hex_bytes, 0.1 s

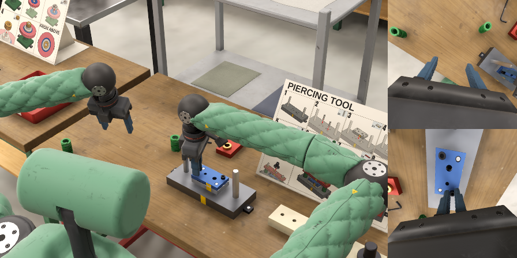R -37 1073 1271, 0 100 0, -30 0 -95, 12. L -264 967 1348, 8 95 29, 96 0 -29, 68. Camera 1149, -3 59 81, 100 4 0

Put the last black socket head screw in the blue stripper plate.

8008008007FF7FF5D7C11803801804800800800623
